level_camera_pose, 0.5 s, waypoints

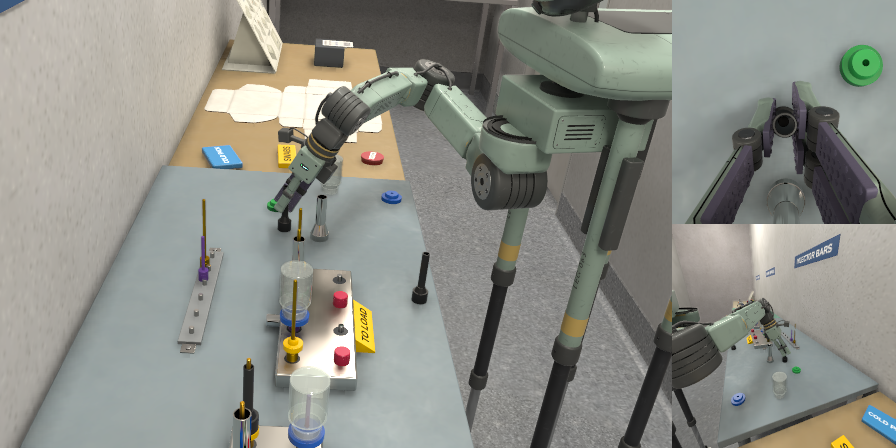R -57 653 1296, -44 88 17, 37 0 93, 12. Base. Camera 715, 3 47 88, 100 -7 0
R486663574456588517537500593012 B500500500

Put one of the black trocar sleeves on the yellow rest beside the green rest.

R487626568454588511524500597009
